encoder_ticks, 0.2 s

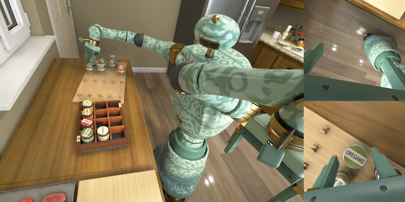R joints 90 70 -69 55 -113 95 -70, 566 -600 95, 34 16 -93, 42 -91 0, 61. L joints 126 -14 64 102 -3 149 18, 348 452 338, 0 0 -100, 0 -100 0, 110. Torso joints 243. Base. Camera 651 509 649, -39 -68 -63, -91 40 13
3075,2844,1261,2674,763,3123,1248,61,3482,1892,2774,3210,2009,3746,2252,110,243,0,0,2048

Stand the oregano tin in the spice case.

3045,2842,1267,2673,782,3092,1255,61,3482,1892,2774,3210,2009,3746,2252,110,243,0,0,2048
